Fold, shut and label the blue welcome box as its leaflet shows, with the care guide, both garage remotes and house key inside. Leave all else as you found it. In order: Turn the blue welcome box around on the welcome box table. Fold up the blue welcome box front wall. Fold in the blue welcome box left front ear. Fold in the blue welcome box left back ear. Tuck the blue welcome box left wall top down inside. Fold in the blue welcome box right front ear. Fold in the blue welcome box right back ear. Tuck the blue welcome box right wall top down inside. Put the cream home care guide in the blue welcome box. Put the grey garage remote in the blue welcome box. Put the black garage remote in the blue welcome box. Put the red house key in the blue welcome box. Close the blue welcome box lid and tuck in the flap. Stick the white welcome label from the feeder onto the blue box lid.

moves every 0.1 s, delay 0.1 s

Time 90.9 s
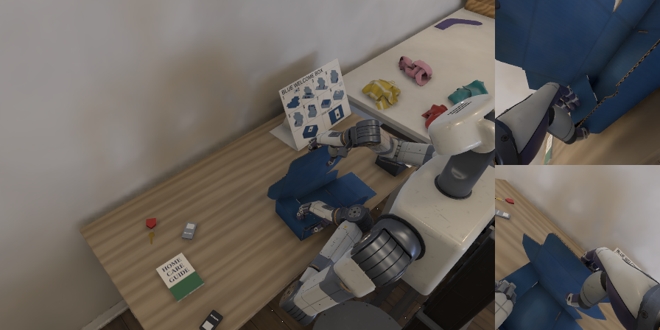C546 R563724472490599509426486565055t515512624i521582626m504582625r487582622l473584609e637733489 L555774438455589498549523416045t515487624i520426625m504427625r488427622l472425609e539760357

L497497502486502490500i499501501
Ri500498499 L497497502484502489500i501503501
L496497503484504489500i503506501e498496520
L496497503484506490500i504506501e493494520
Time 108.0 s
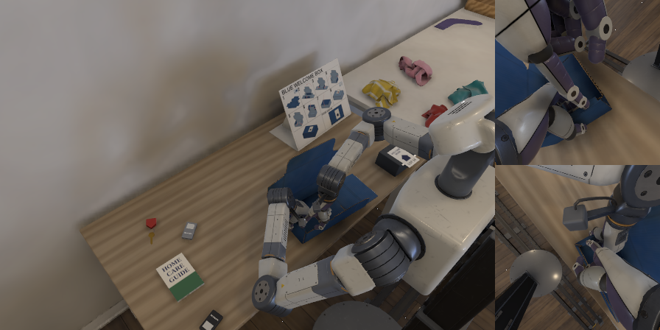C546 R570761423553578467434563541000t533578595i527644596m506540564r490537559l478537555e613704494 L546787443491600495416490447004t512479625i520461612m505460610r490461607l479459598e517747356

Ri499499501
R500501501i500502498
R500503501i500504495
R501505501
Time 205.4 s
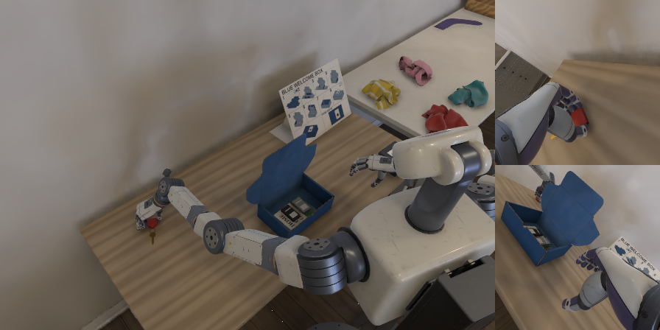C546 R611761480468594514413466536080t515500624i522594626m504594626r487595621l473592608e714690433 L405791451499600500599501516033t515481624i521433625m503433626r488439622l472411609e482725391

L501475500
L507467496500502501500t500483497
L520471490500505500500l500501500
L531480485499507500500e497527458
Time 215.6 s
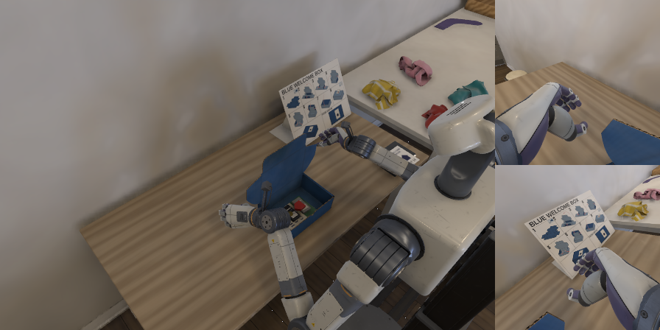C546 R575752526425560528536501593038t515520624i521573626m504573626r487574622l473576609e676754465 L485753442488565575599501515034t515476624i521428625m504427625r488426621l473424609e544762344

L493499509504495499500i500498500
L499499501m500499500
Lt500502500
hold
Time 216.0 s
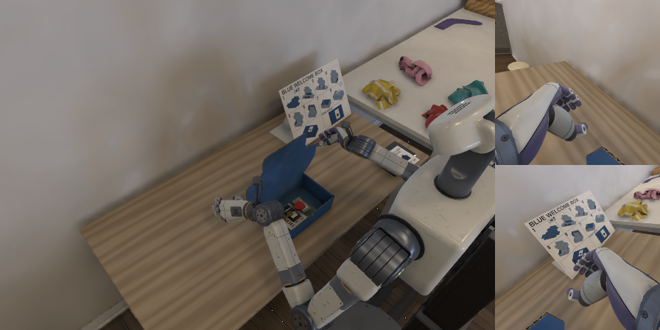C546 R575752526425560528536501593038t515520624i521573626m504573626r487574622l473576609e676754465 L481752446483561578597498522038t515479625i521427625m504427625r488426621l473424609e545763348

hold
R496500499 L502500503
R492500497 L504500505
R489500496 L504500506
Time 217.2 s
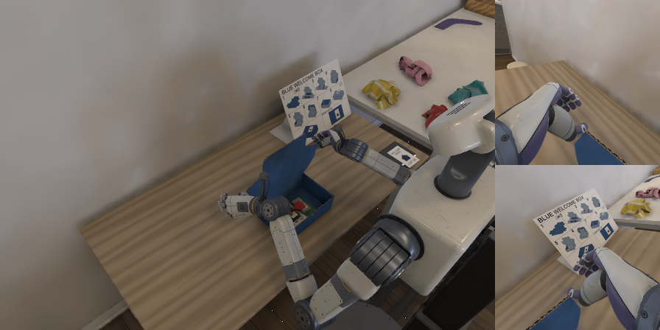C546 R568752521425560528536501593035t514523624i521573626m504573626r487574622l473576609e668757462 L487752450483560578597499523035t515477624i521427625m504426625r488426621l473424609e549764351

R504500481t501495501 L518500493e503501489
R502500476t502492501 L524500495t502507501e505501489
R499500471499499499500t503489501 L528501498t503511501
R495501473499496499500t503487501 L528502501499504500500t503512501
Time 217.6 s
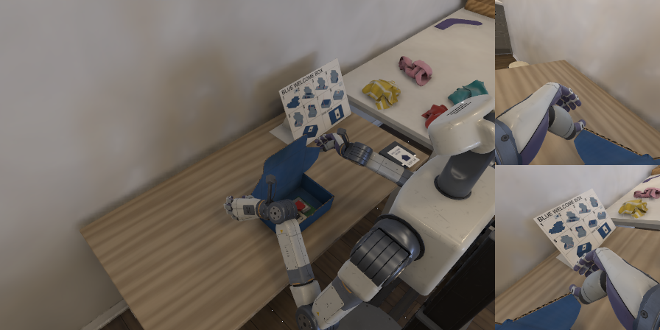C546 R570752513425560527535501594032t514526624i521573626m504573626r487574622l473576609e671758459 L495752447483560578598499522032t514474624i521427625m504426625r488426621l473424609e551765346

R494501478500491500500t502490501 L523500504499509500500t502509500
R493500483500486500500 L518500505500514500500t501507500
R493499486500482500500t501496500 L515499505501518499500t501504500
R494499489500481500500t501498500e522485518 L512499504500520499500e474490478
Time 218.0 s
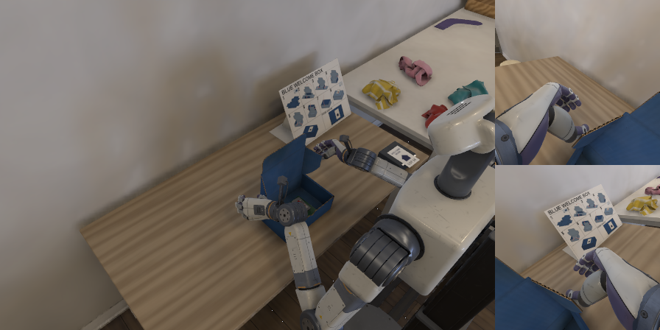C546 R567752504422561516521501598042t515516625i521573626m504573626r487574622l473576609e676756460 L504752449495561579600499507041t515483624i521427625m504426625r488426621l473424609e549764341

R493500492500480501500t501499500e521482522 L509499505500520500500t501501500e469487480
R492500494499480501500t501499500e519480523 L506500507501520500500t501501501e468485482
R491500496499480500500t501498500 L505500509501520499500t501502501e468484486
R491500496499480500500t501498500 L505500509500519499500e468482489
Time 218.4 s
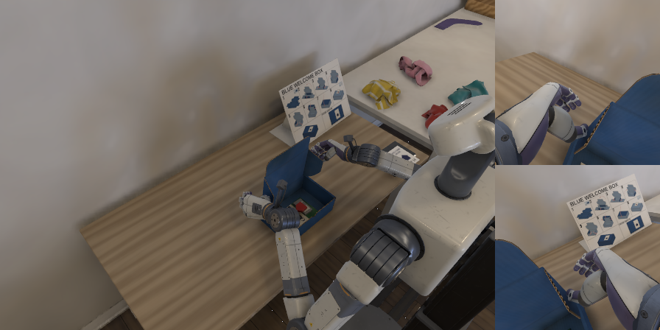C546 R564752500420560492492502600038t515520624i521573626m504573626r487574622l473576609e684748470 L508752451518560578598499478038t514480624i521427625m504426625r488426621l473424609e536758333

R490500496499480501500 L506501510500519499500
R490500496499481501500t502495501 L506501510501519499500
R489500496500481500500 L505500510501520499500t503504501
R488500496500481500500t503495501 L506500511500520499500
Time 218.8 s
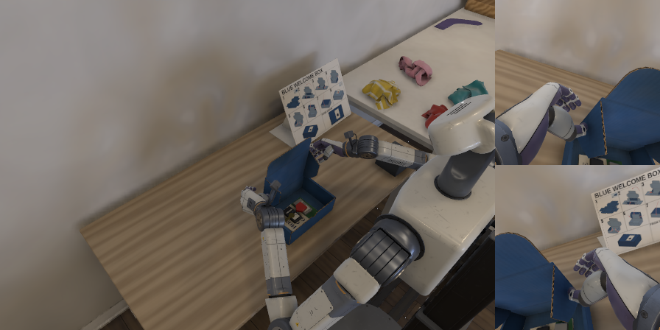C546 R560752497426560470464503593037t513521624i521573626m504573626r487574622l473576609e686738480 L511752455540560570587498452038t514479624i521427625m504426625r488426621l473424609e523749331

R487500495499481501500t504496501 L506500512500519500500
R485499493499481501500t504497500 L509500515501519499500
R484498492499482500500t504499500 L510498516501518499500t503501500
R489499495500489500500 L507498510500511500500
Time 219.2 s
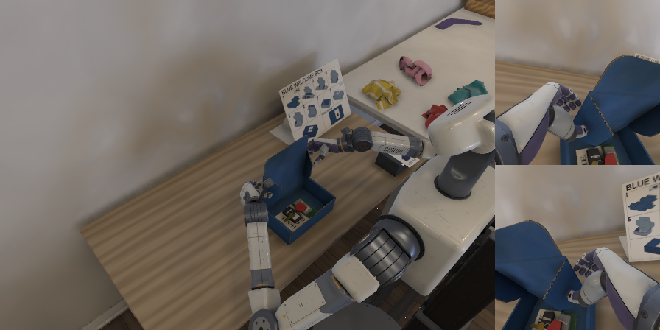C546 R555751494437559450439502579042t515517625i521573626m504573626r487574622l473576609e682729490 L515752459559559556570498429041t514483625i521427625m504426625r488426621l473424609e512742335

Rt503502500 Lt503499500
Lt503498500
R500499499t502503500
Rt501503500 L500500501t502497500
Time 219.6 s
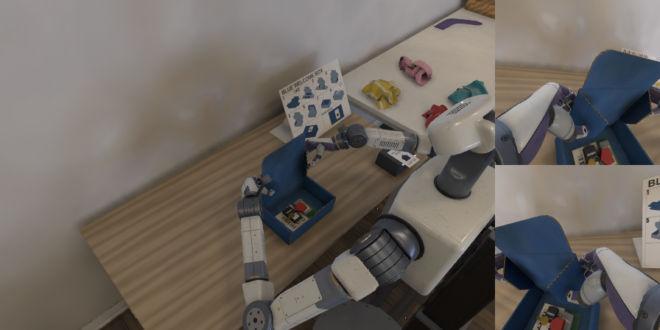C546 R553751493440559446434502575041t516517625i521573626m504573626r487574622l473576609e681729491 L516751461562559551565498424041t516483625i521427625m504426625r488426621l473424609e512741337

Rt501503500
Rt501503500 Lt502497500
Rt501501500i500497500m500498500r500499500l500498500 Lt501498499l500501500
R499500499499500500500t499500500i500494500m500494500r500495500l500495500 L502500501499499499500t500499499i500504500m500504500r500504500l500505500
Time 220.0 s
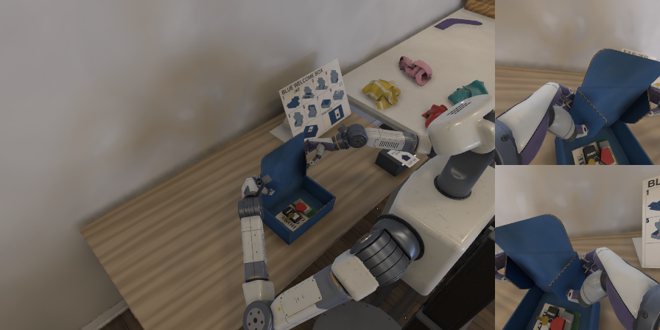C546 R553751493440559446434502575039t516520625i521573626m504573626r487574622l473576609e681729491 L516751461562559552565498424039t516481625i521427625m504426625r488426621l473424609e512741337

R498501498498500499500i500494500l500495500 L504500503498499498500t499500499
R496501497497500498500i500493500m500494500r500495500l500495500 L506500504497499497500t499500500i500504500m500504500r500504500l500505500
R496501496497500497500i500493500m500494500r500495500l500495500 L506500504497500497500t500501500i500504500m500504500r500504500l500505500
R496500496i500496500m500494500r500495500l500495500 L505500504498500498500i500504500m500504500r500504500l500505500
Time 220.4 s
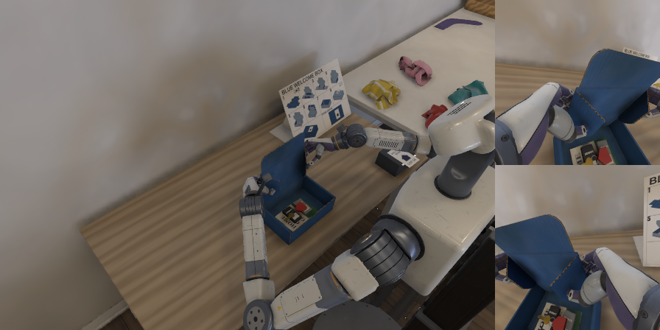C546 R552751492441559444434506575032t514519624i521566626m504567626r487568622l473570609e679729491 L518751462563559550566493425035t514481624i521431625m504431625r488430621l473429609e512742339

R496500496498500498500t501502500m500499499r500493500l500493500 L503500505i500504500m500504500r500504500l500505500
R495500497t503516497i500493497m501498498r500493500l500493500 L501501506i500504500m500504500r500504500l500505500
R495500498t504528493i500486495m501495497r500494499 L500501506i500504500m500504500r500504500l500505500
R495500499t505533489i499484494m501492497r501495498l500498500 L500501506i500504500m500504500r500504500l500505500
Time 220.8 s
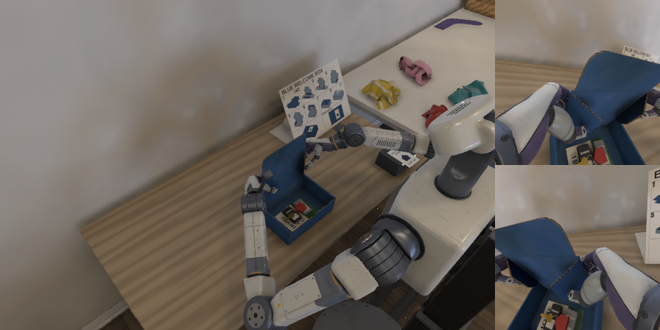C546 R551751491443559443434509575023t514524624i521561625m504563625r487562622l472562609e677730491 L519751464564559550566492425031t513482624i521436625m504436625r488435621l472436609e512742341

R495500499t503523492i499486495r501493498 L499501506i500505500m500504500r500504500l500505500
R495500500t501514494i499484494m500493498r500497499l500496500 L498501505i500505500m500504500r500504500l500505500
R496500500t500512496 L498500505i500505500m500504500r500504500l500505500
R496500501t501515494i500483493m500494498r500497499 Li500505500m500504500r500504500l500505500
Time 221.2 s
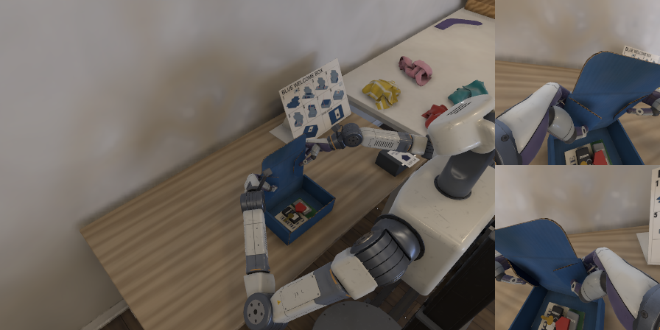C546 R549751491443559443434509575003t516538621i520555623m504557623r488557621l472559609e675730491 L519752466564559549566492425026t514483624i521442625m504441625r488440621l472442609e512742344

R496500501i500485494m500495499 Li500505500m500505500r500504500l500505500
R497500501t501520492i498483493m500493498l500496500 Li500505500m500505500r500504500
R497500501t499513496i496488496m500495499r500499500 Li500504500m500505500r500504500l501500500
R497500501t499512496i496489496m500496499 Lt502494500i500501499m500499500r500507500l501501500
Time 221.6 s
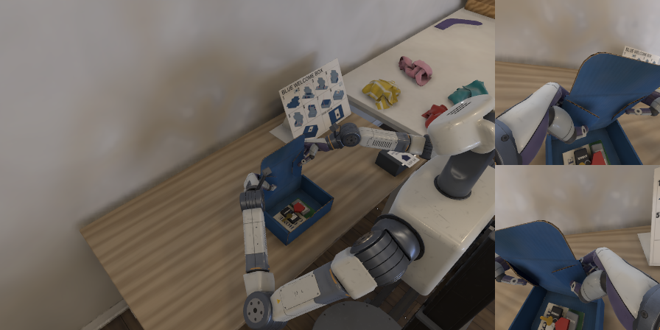C546 R548751492443559443434509575002t516536622i523553624m504555623r488556620l472555609e674731491 L518751467564559550566492425022t513483624i521447626m504446625r488445621l472446610e512742344

Rt500515495 Lt503481498i500507497m500502499l501502499
Rt501519493i499488495m500496498 Lt504470493i499512494m500505497r500503499l500502499
Rt502522491i500486493m500495497r500499500l501499500 Lt504467489i499516492m501507496r501506497l500502499
Rt502523490i500485493m501494497r501498500 Lt502477492i499516492r501507497
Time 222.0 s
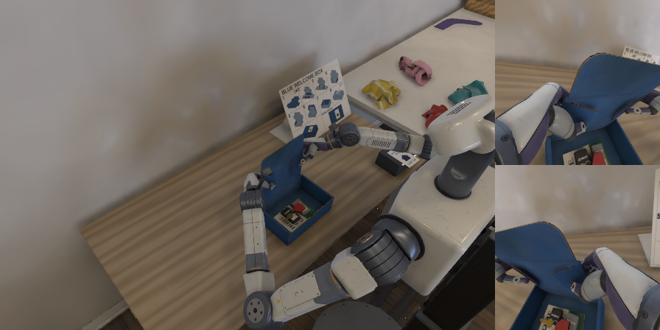C546 R547751492443559443434509575003t515536622i521553624m504554624r487556620l472553609e673731492 L518752467564559550566492425006t515470623i520450624m504449624r487449622l473448609e512742344

Rt502525490i498483493m501491497l501498499 Lt502475491i499521491m501509497r501507497
R500501500t500517494i496487495m501494498
Rm500494498l500499500 Lr502507497
R499502500t500522492i496487494m500494497 L500501499t502473490i498518491
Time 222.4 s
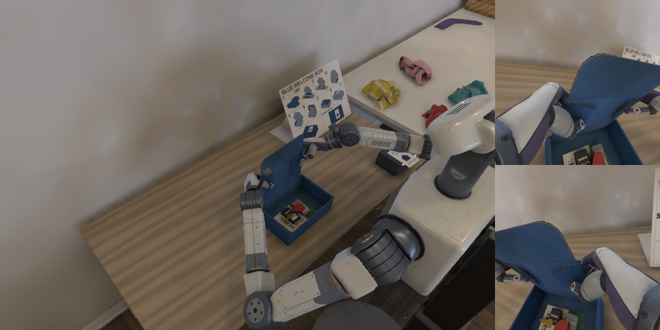C546 R547751492443559443434509575002t515535623i522552625m505553624r488555621l473552608e673731492 L518751466564559550566492425004t515471623i521452625m505451624r487451621l473449608e512742344

Rt502525490i499485493m500493496r500498499
R500503500t502526489m500492496l501499500
Ri498484493
Rl501499499
R500500500
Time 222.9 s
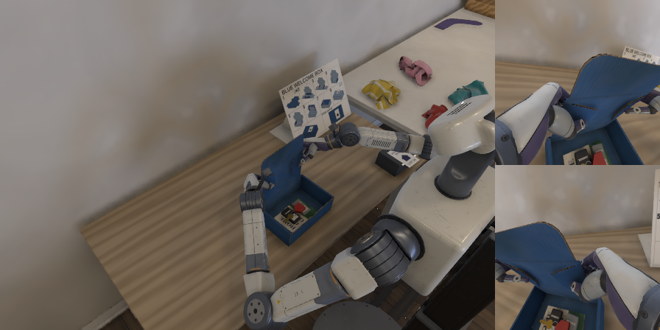C546 R547751492443558443434509575002t515535623i523551625m504553624r488555621l473551609e673731492 L518751466564559550566492425004t515471624i521452625m505451624r488451621l473449608e512742343

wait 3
Rt501520492i496487493m501493496l500501500
Rt500508498i498495498m500497499r500499500
Rt500499500i501501500m500501500r500501500
Rt500497500i502503500m500503500r500503500l500503500
Rt500495500i502505500m500505500r500504500l500505500 Lt501472489i498516492r500505497
